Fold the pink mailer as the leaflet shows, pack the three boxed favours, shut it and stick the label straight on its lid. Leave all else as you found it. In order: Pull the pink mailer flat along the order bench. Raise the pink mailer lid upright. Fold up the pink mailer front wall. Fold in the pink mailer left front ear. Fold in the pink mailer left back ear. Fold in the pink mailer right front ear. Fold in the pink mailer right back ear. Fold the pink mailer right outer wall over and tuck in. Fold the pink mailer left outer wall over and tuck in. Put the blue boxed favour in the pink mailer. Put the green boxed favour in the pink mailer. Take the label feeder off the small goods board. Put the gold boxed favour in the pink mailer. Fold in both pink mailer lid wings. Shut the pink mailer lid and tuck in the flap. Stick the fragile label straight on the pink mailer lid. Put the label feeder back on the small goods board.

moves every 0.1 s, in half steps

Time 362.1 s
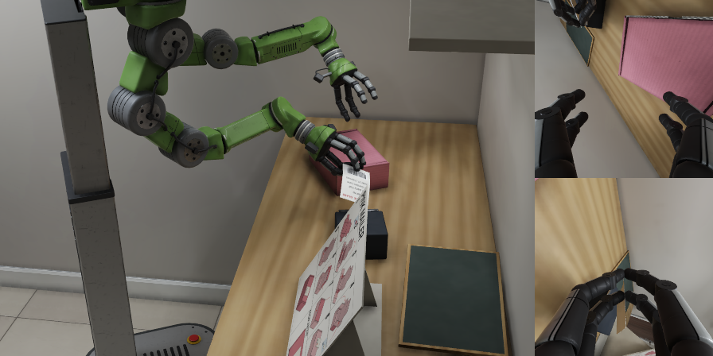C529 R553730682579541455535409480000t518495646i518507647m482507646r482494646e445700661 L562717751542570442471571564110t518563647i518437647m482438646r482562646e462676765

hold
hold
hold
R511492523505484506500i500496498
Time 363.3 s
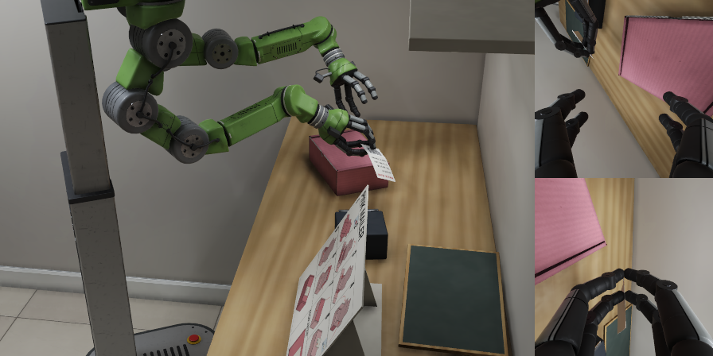C529 R564725706583555509556417497000t518494646i518507646m482507646r482494646e446696660 L562717750542570442471571564110t518563647i518437647m482438646r482562646e461676765

R505490553506452500500
R500496550506452497500
R496496548507454493500
R492496546509454492500
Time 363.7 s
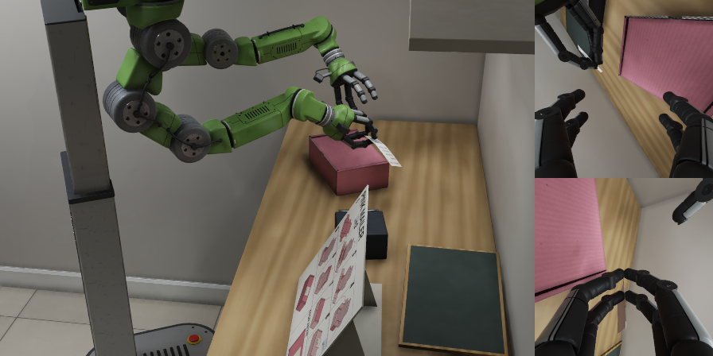C529 R564723717576553538553416511000t518494646i518507646m482507646r482494646e447696659 L562717750542570442471571564110t518563647i518437647m482438646r482562646e461676765

R487498545509454492500
R483500541510454490500
R476506539513456488500
R473504539515456486500
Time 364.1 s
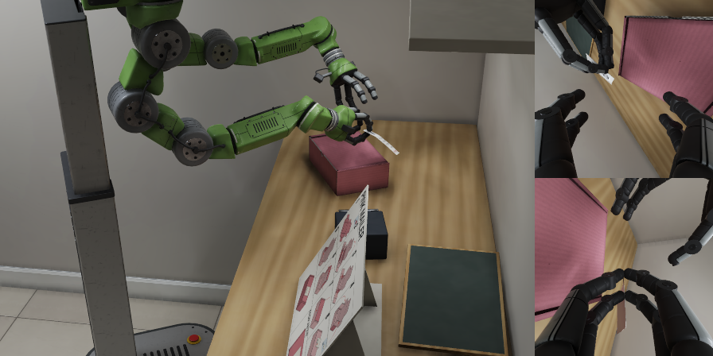C529 R562723726565546561543412520000t518494646i518507646m482507646r482494646e449698659 L562717750542570442471571564110t518563647i518437647m482438646r482562646e461676765

R472506537515456486500
R467506529516458488500
R457510521520458489500
R453510517522460488500
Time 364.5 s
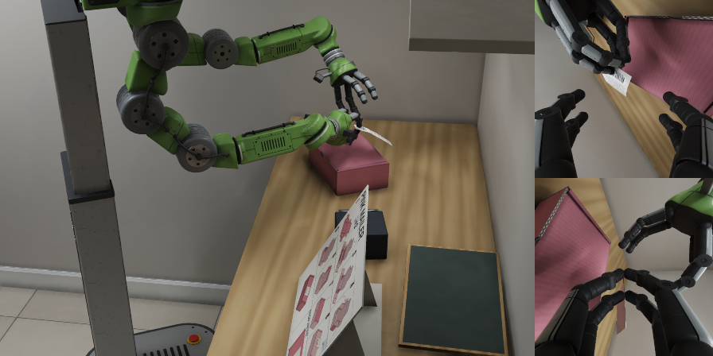C529 R555724733547533582529406521000t518494646i518507646m482507646r482494646e452702659 L562717750542570442471571564110t518563647i518437647m482438646r482562646e461676765

R453512514523460487500
R460516513520466489500
R469520510516474493500
R481526507509484495500
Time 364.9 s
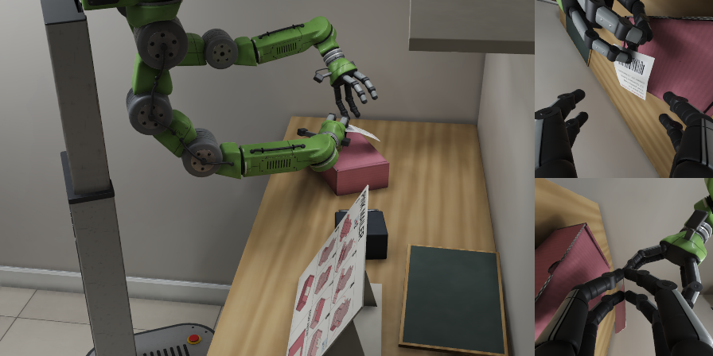C529 R545728737525515596516402512000t518494646i518507646m482507646r482494646e455705659 L562717750542570442471571564110t518563647i518437647m482438646r482562646e461676765

R491526503
R496518498500498500500
hold
hold
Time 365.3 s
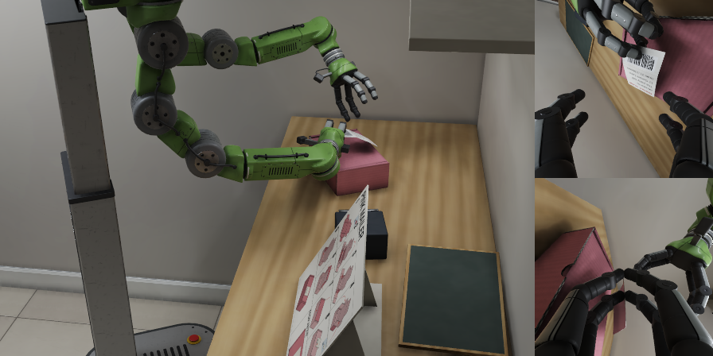C529 R544731737522514597515402510000t518494646i518507646m482507646r482494646e457706659 L562717750542570442471571564110t518563647i518437647m482438646r482562646e461676765

R497498500
hold
hold
hold
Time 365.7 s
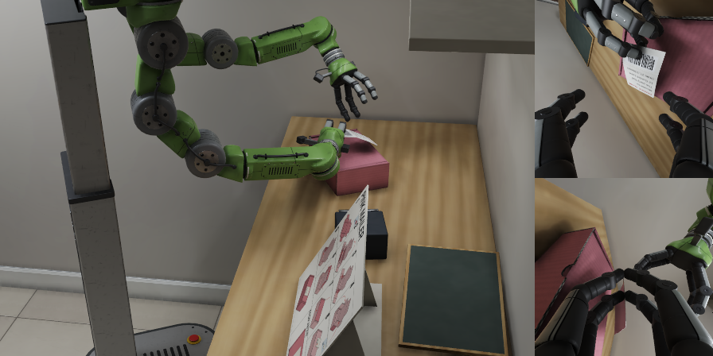C529 R544731737522514597515402511000t518494646i518507646m482507646r482494646e457706659 L562717750542570442471571564110t518563647i518437647m482438646r482562646e461676765

R494504497500498500500 L521510464
R492510491500496500500 L543520429
R490514487500494500500i500497498 L552528415500500500500
R490512487500494500500 L548530425
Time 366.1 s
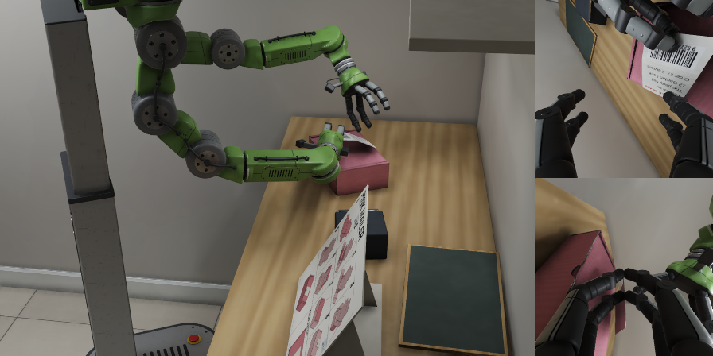C529 R543733736520514597514402511000t518494646i518507646m482507646r482494646e457706659 L569721740542570442471571564110t518563647i518437647m482438646r482562646e467675761

R490510490 L528540454
R490508493500496500500 L508544485
L494542500
L496530501
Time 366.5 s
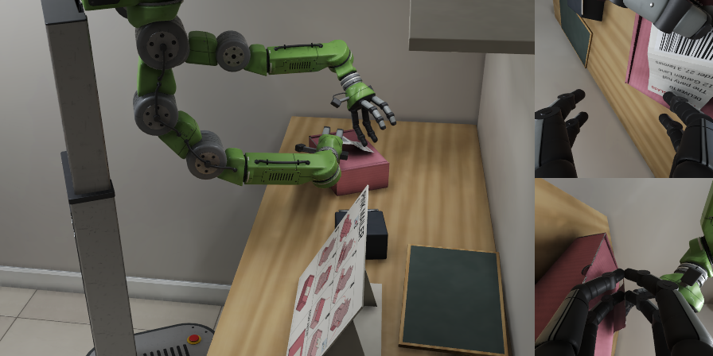C529 R542735734517514598514402511000t518494646i518508646m482507646r482494646e457706659 L573731734542570442470571564110t518563647i518437647m482438646r482562646e471676759

L497524500
L497520500
Ri500496499 L496518498
L496518498
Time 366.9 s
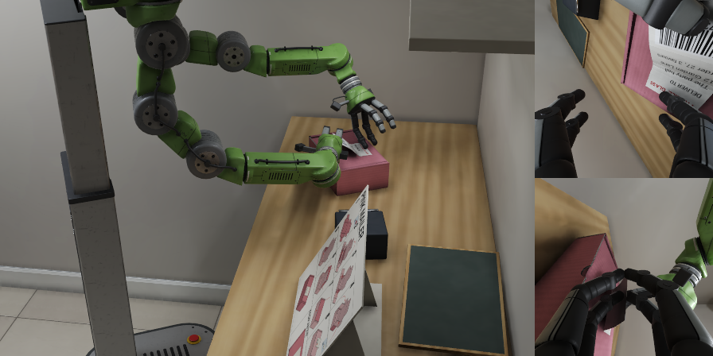C529 R542735734517514598514402512000t518494646i518508646m482507646r482493646e458706659 L574733734542570442470571564104t518557647i518437647m482438646r482562646e472676759

Lt500507499
Lt500508499
Lt500511499
L496512496t500512498
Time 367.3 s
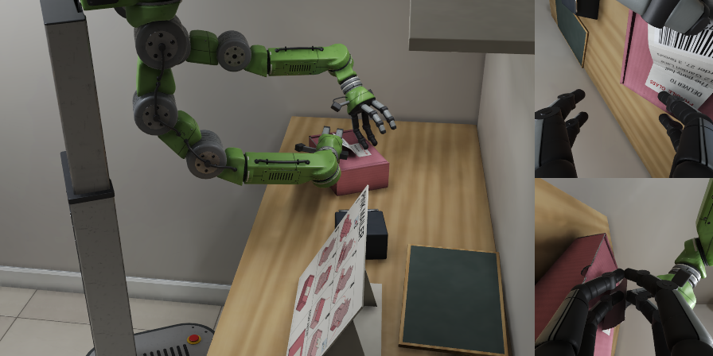C529 R542735734517514598514402512000t518494646i518507646m482507646r482492647e458706659 L574733734542570442470571564103t519556647i518437647m482438646r482562646e472676759

Lt500513498
Lt500514498
Lt500515498
R500498497500498500500 Lt500515498
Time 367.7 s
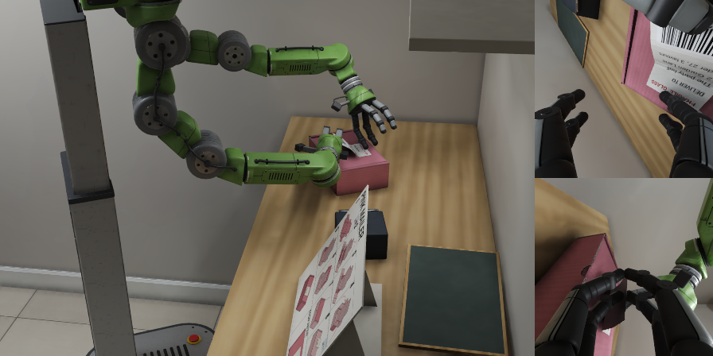C529 R542735734517514598514402512000t518494646i518507646m482507646r482492647e458706659 L574733734542570442470571564105t519558647i518437647m482438646r482562646e472676759

R500498494500494500500 Lt500516497
R502498493500492500500 Lt500516497
R503500492500492500500 Lt499517496
R502500493500494500500 Lt499518496
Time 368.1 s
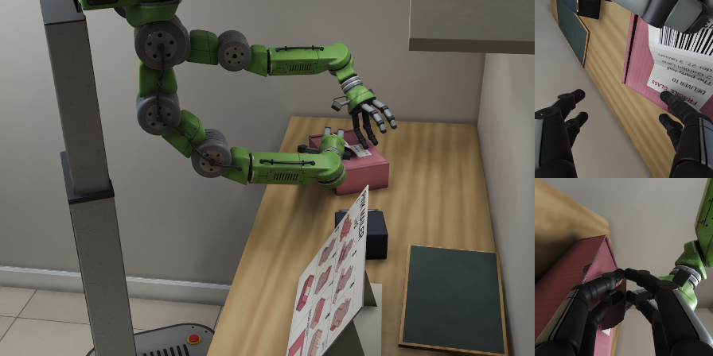C529 R542735733511514598514402512000t518494646i518507646m482507646r482492647e461706659 L574733734542570442470571564106t519559647i518437647m482438646r482562646e472676759

R500500494500496500500
Lt499519495
hold
Lt499519495
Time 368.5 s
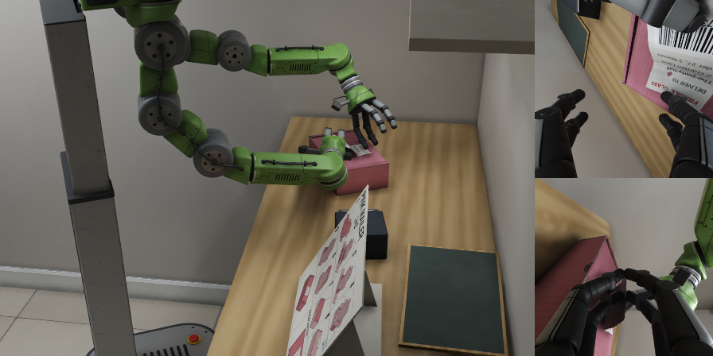C529 R542735732510514599514402512000t518494646i518507646m482507646r482492647e462705659 L574732733542570442470571564107t519560647i518437647m482438646r482562646e472676759

Lt499519495
Lt499520494
hold
hold
Rt500501499i500498499m500497499r500505498 Lt499520494
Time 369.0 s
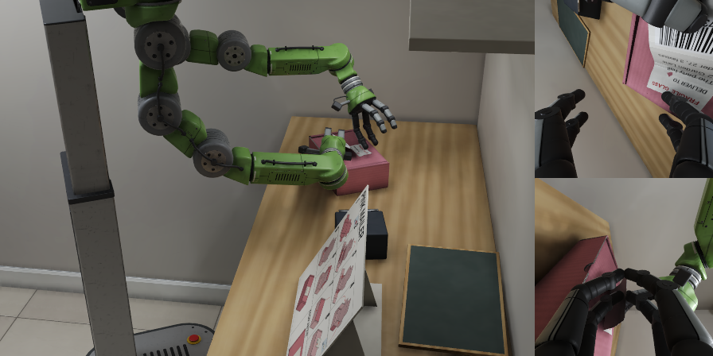C529 R542735732510514599514402512000t518494646i518507646m482507646r482492647e462705659 L574732733542570442470571564108t519561647i518437647m482438646r482562646e472676759

Rt500495500i500504500m500502500r500499499 Lt499521494
Rt500489500i500510500m500508500r500493499
Rt500488500i500511501m500509500r500491500
Rr500492500 Lt499521494
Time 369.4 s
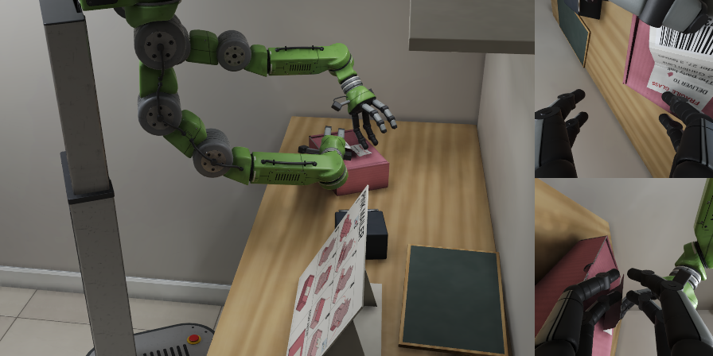C529 R542735733510514599514402512014t518485646i518515646m482512646r482487646e462705659 L574732733542570442470571564108t518561647i518437647m482438646r482562646e472676759

Rt500497500i500503500r500494500
R492500500 Lt499522494
R476500495
R465500492t500501500
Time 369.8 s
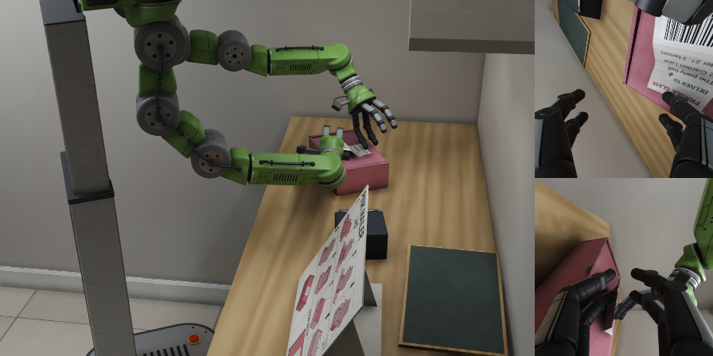C529 R540735732510514598514402512020t518482646i518518646m482516646r482481646e460706658 L574732733542570442470571564109t518562647i518437647m482438646r482562646e472676759

R461500490i500499500r500501500
R458504490500500500500
R462504492499502499500t500501500
R466506499489506494500r500501500 Lt500519494
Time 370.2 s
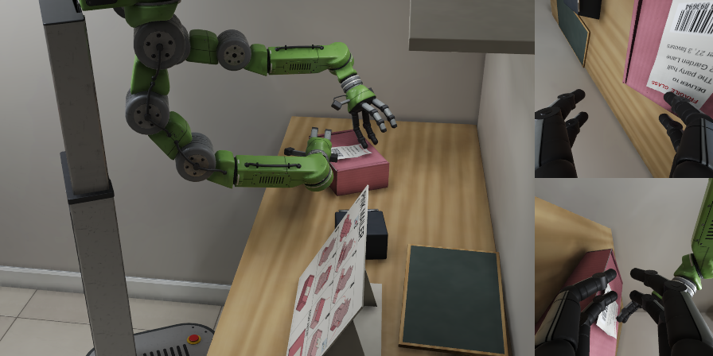C529 R532735730511515598513402513018t518483646i518517646m482516646r482482646e451707657 L574732734542570443470571564111t518564646i518437647m482438646r482562646e473675759

R469510508478512491500
R476518512473514489500 Lt500518494
R484526512479512489500
R494536508487508493500
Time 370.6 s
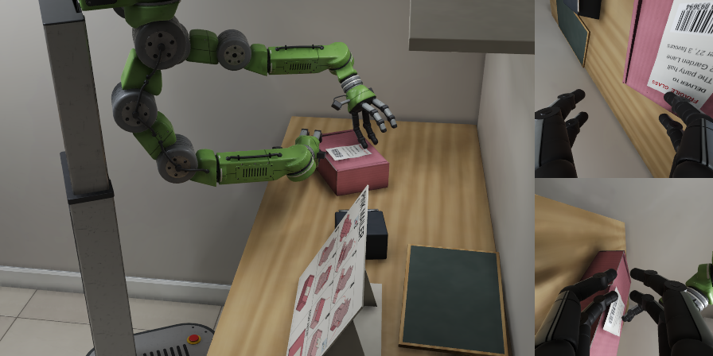C529 R527738731520528594508404526018t518483646i518517646m482516646r482483646e440707655 L574732734542570443470570564111t518564646i518437647m482438646r482562646e473675759

R503548506 Lt501517495
R510540505
R515522505
R514506503 L487522498
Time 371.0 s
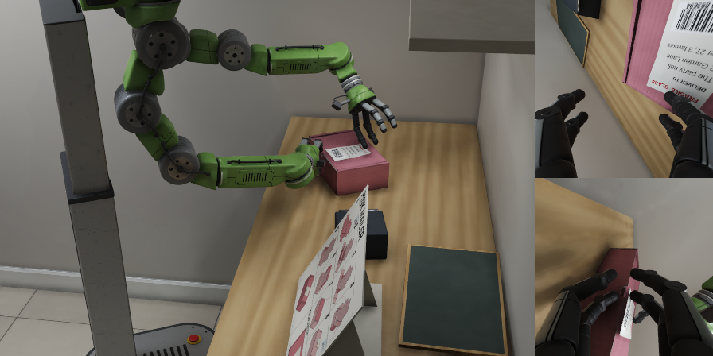C529 R528747732523530593507405529018t518483646i518517646m482516646r482483646e442708656 L574732734542570443470570564111t519564646i518437647m482438646r482562646e473675759

L477520496t500516495
L469518493t500516496
Rt500500501r500499501 L461518490496502501500t501515496
L456518489497504503500
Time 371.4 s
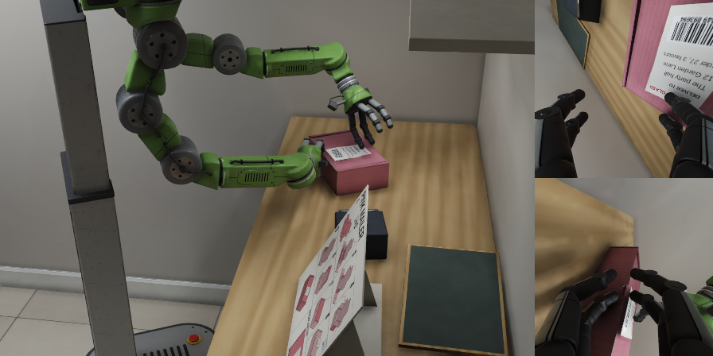C529 R529747732523530593507405530018t518483646i518517646m482516646r482484646e443708656 L571732733542570442471571564112t517565646i518437647m482438646r482562646e468678758

L455520487496504504500t502513496
R501498501 L457518486496504504500t502512496
Rr500499501 L458518487496504504500t503511497
L456520489496504504500t503510497
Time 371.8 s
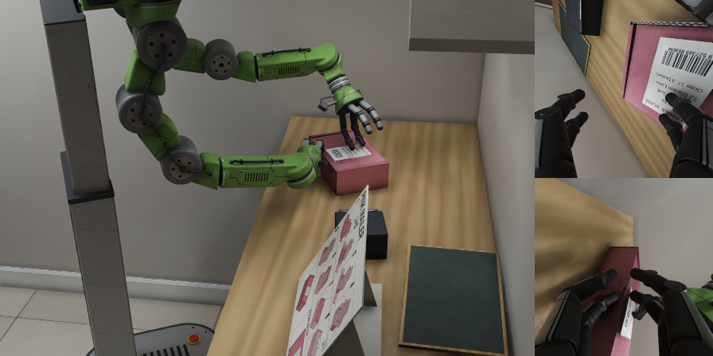C529 R529747732523531593507405530018t518483647i518517646m482516646r482484646e443708656 L564732731540570441472571565113t517566646i518437647m482438646r482562646e462682757

L455520487496506504500t503509498
R501498501500500500500 L455518487t503508498
Rr500498501 L458516487494504503500
L459516489496504504500t502507498
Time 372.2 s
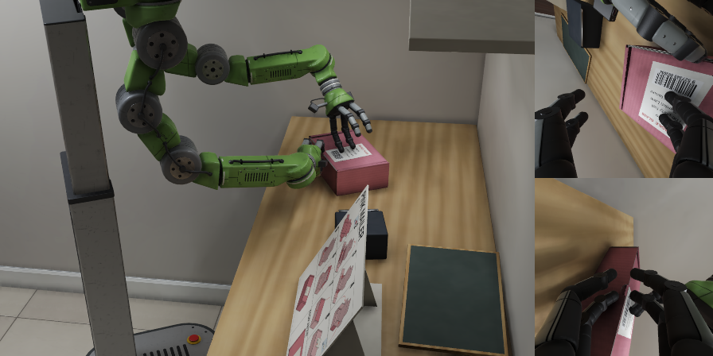C529 R529747732523531592507405530018t518483647i518517646m482516646r482484647e443708656 L556732728537570439473571565112t519565646i518437647m482438646r482562646e456685756

L459514489496504504500
L468506489496504504500t501507498
L485490490t500507499
L513482496497500500500t500505499
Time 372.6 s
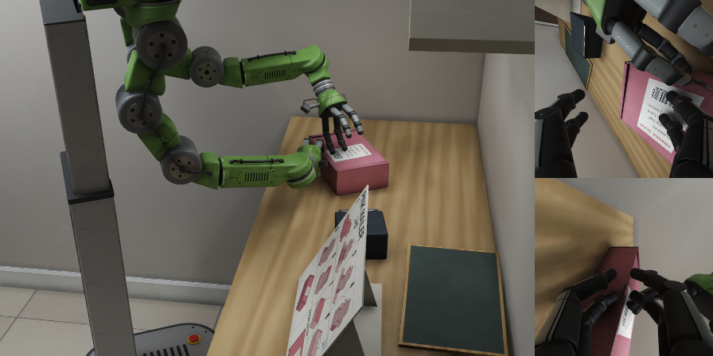C529 R529747732523531592507405530018t518483647i518517646m482516646r482484647e443708656 L550732726534570437473571565115t520568645i518437647m482438646r482562646e453686755

L542480501500496497500t499499500
Rr500498500 L566486506502492496500t499494501
L582492508502490496500t499494502
Rr500498500 L582496508502490496500t499495501
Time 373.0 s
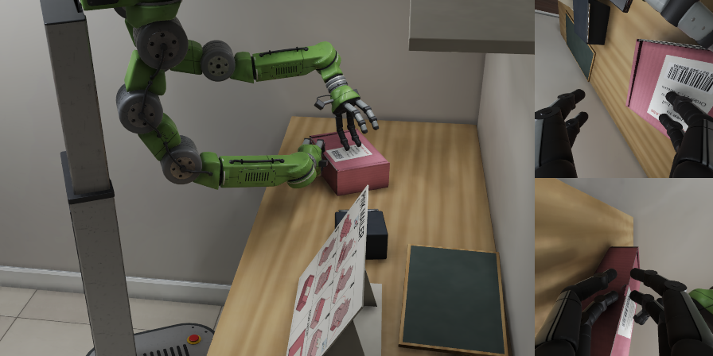C529 R529747733523531592507405530018t518483647i518517646m482516646r482483647e443708656 L563730727538570439472571564112t519565646i518437647m482438646r482562646e463681756

L575496509503490494500
L552498506t500499500
L524498502503496497500
hold
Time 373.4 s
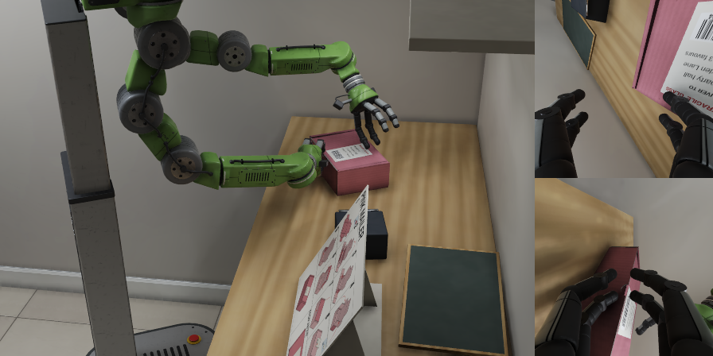C529 R530747733523531592507405530018t518483647i518517646m482516646r482483646e443708656 L575729729542570441470571564110t518563646i518437647m482438646r482562646e472675756

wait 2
Rr500501500
L499498501
hold
Rr500501500
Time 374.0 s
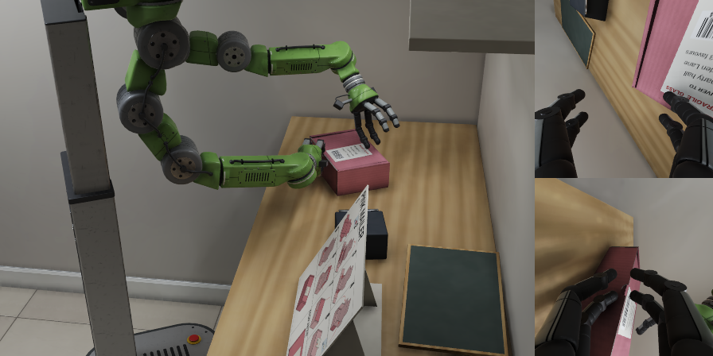C529 R529747733523531592507405530018t518483647i518517646m482516646r482483647e443708656 L575729729542570442470571564110t519563646i518437647m482438646r482562646e472675756

Rr500501500
hold
L496498501
hold
Rr500501499
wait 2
L497512500
L496522498
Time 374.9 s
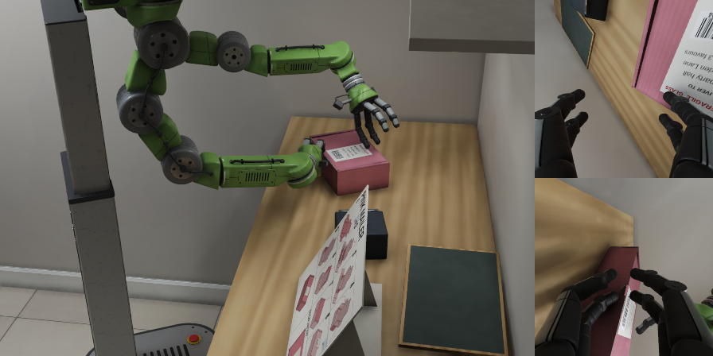C529 R530747733523531592507405530018t518483647i518517646m482516646r482484646e443708656 L575729729542570442470571564110t519563646i518437647m482438646r482562646e472676756

Rr500500501 L490522498
L482514495500502500500
L466514490499504501500
L457510486497504503500
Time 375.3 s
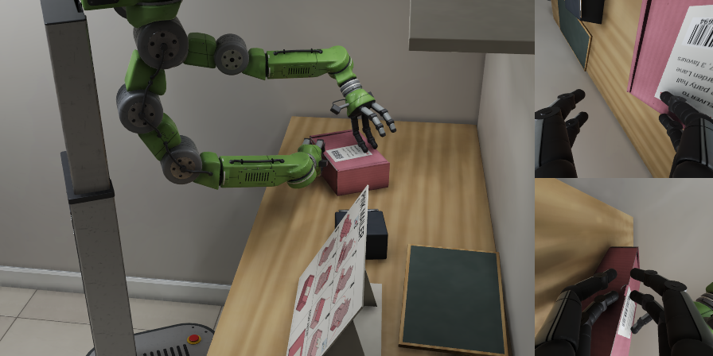C529 R529747733523531592507405530018t518483647i518517646m482516646r482484647e443708656 L572733728541570442471571564105t518558647i518437647m482438646r482562646e470678756

L450508484497504503500t500505500
Rr500499500 L450506484497506503500t500507499
L450506484497506503500t500507499
L451506486497506503500t501508499
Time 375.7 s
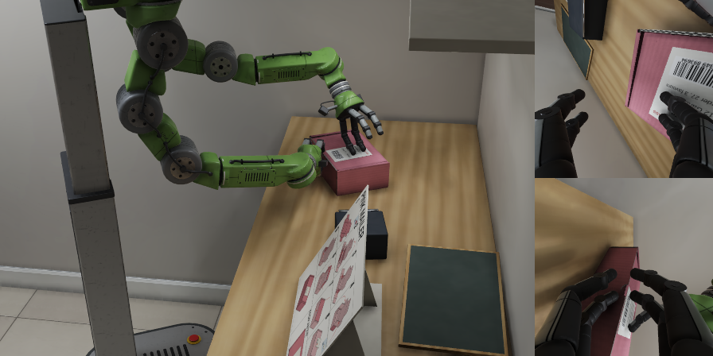C529 R529747733523531593507405530018t518483647i518517646m482516646r482484647e443708656 L564733726539570440472571564106t518559647i518437647m482438646r482562646e462683755

L451508486497506506500t501508499
L451506486t501508499
L456502489497504503500t501508499
L466494493497504503500t501508498
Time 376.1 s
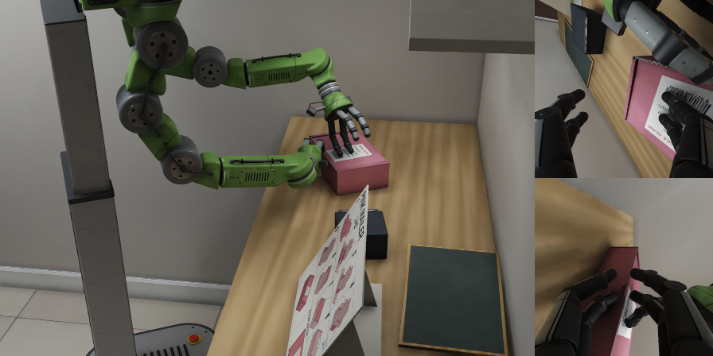C529 R529747733523531593507405530018t518483647i518517646m482516646r482484647e443708656 L554733723535570438473571564109t518562647i518437647m482438646r482562646e455686754

L486484502
L505478514500500500500
L533482535500496497500t500497500
L555492553502492496500t499495501
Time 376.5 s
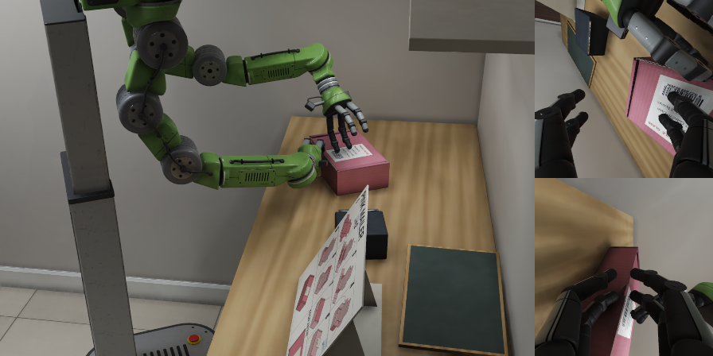C529 R529747733523531592507405530018t518483647i518517646m482516646r482483647e443708656 L555730726535570437472572564115t519568645i518437647m482438646r482562646e456684755

L566498561503492494500t499495501
L565500563503492494500
L554504551503492497500
L540508539503492497500
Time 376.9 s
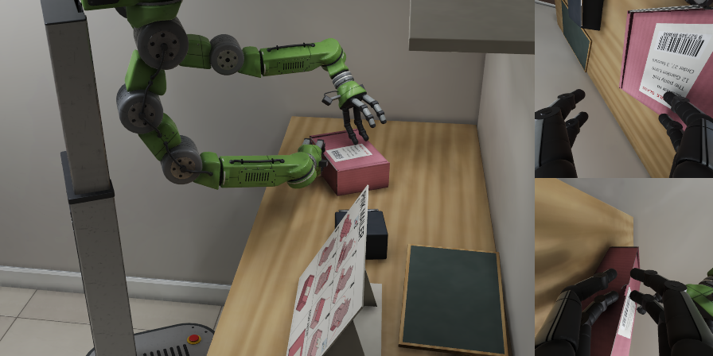C529 R530747733523531592507405530018t518483647i518517646m482516646r482484646e443708656 L568730738540569440471572563110t518563646i518437647m482438646r482562646e468678761

L519516520
L501520507
L482514495500500500500
L465512489499502501500
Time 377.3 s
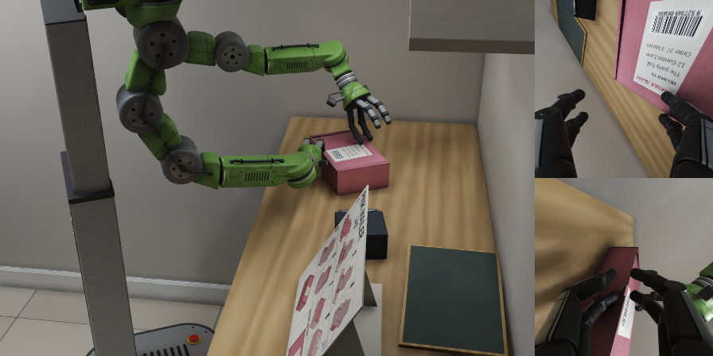C529 R529747733523531592507405530018t518483647i518517646m482516646r482483647e443708656 L570733741542570442471571564106t518559647i518437647m482438646r482562646e469678762

L454510483499504501500
L451508483497506503500t501506500
L448506483497506503500t501507499
L448506486497506503500t501508499
